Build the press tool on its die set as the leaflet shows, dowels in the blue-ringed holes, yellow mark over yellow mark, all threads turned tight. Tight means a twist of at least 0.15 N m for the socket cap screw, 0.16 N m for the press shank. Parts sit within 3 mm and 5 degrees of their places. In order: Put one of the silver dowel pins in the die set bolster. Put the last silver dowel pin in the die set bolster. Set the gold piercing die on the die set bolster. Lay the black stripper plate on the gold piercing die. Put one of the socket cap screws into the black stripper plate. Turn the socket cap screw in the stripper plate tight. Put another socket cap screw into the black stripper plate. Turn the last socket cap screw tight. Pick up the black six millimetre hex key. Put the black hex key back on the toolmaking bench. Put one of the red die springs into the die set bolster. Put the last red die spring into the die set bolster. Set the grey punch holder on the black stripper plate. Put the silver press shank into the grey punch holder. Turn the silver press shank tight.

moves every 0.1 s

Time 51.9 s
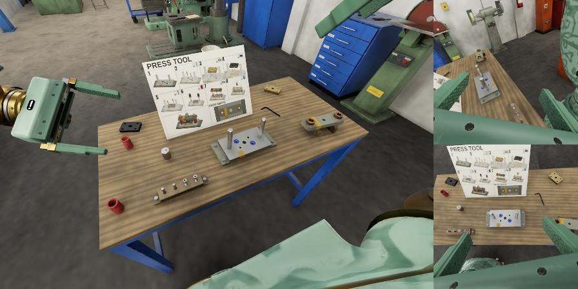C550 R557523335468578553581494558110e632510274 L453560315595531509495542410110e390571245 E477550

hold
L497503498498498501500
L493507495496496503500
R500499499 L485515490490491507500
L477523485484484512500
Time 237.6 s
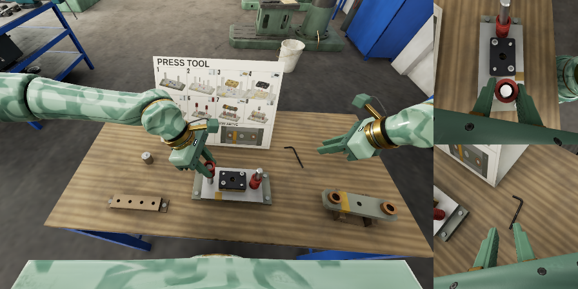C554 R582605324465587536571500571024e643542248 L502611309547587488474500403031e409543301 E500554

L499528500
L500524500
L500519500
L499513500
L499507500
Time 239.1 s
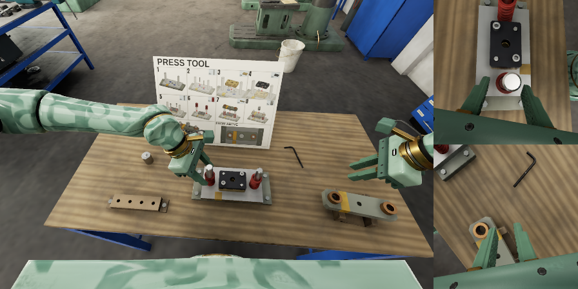C554 R598608303474595518544495590042e645537233 L498619310546588489476500403050e408548300 E500554

R529509459492479489540 L474472508500490501500
R524514466493483492523 L467475510500483502500
R516519473495488494500 L461481511500477503500
R509518484497493496500 L457487513500470502500
R503513494 L455490514500466501500
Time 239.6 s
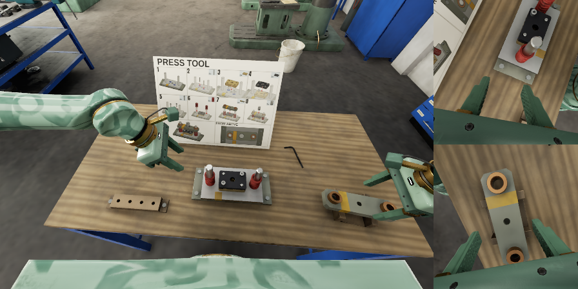C554 R607616289483598504522499598080e644534226 L480609315545589506513500401050e390540287 E500554

R500507498 L453492514500465500500e469494465
R500502499499500500500 L453493515501466498500
L456493514502471497500
L460494512502477498500
L470495508501485498500
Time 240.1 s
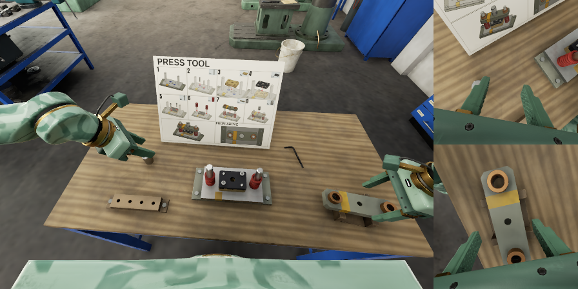C554 R608617289483598503521500598080e645534226 L455605323537587532565500424050e376539267 E500554

L482497505500492499500
L492498502
L498499501500499500500
hold
hold
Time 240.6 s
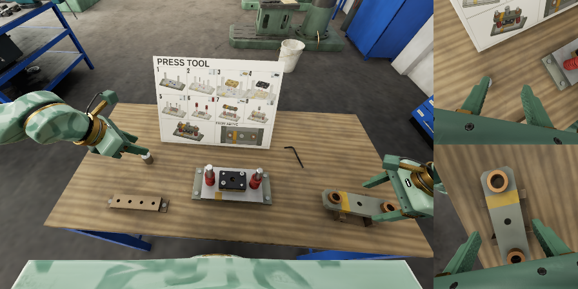C554 R608617289483598503521500598080e645534226 L450604324535587535571499430050e374539263 E500554

R499504501
R498509502
R497515502501499500500
R496520502
R496523502
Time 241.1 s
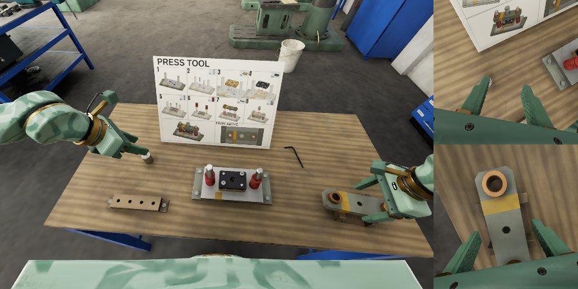C554 R606625290483598504520500598080e645536230 L450604324535587535571500429050e374539263 E500554

R496523501
R497518501
R498513500
R499506500
hold
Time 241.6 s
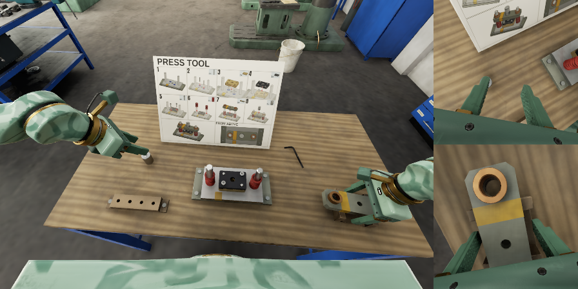C554 R605633290483598504520500598080e645540235 L450604324535587535571500429050e374539263 E500554

hold
R500499499500500499460
R500500499500500499460
R500500500500500500460
R500500500500500501460
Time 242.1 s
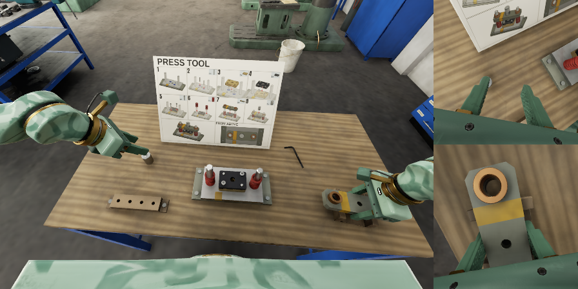C554 R605633290483599504520499598056e645540235 L450604324535587535571500429050e374539263 E500554

R500500500500500500490
R500500500500500500490
R500500500500500500490
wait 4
R500498500
R500497500
R500494500
R500491500
